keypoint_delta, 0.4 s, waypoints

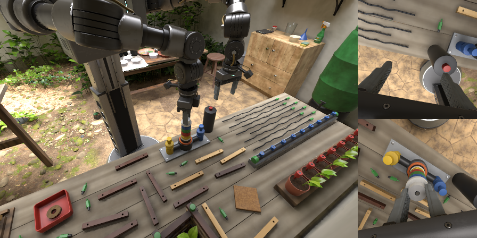R 32 445 499, 0 100 0, 29 0 96, 29. L 215 426 651, 0 100 0, -88 0 -47, 90. Camera 627, 0 67 74, 100 0 0

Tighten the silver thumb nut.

R499500500497500489504500510 L499500500501500501501500500
